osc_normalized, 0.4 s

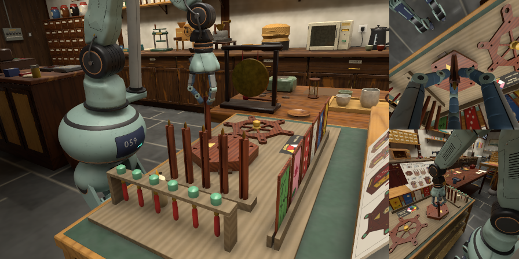R 349 82 985, 1 0 -100, 87 49 1, 21, tips 0 -17 146, 17 8 147, -17 9 147. Base. Camera 802 -658 1212, -53 77 -36, 84 54 -6

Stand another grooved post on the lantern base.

[0.023, -0.111, 0.312, 0.000, 0.000, 0.000, 0.52, 0.000, -0.032, 0.000, 0.019, 0.017, 0.000, -0.014, 0.011, 0.000, 0.000, 0.000, 0.000]
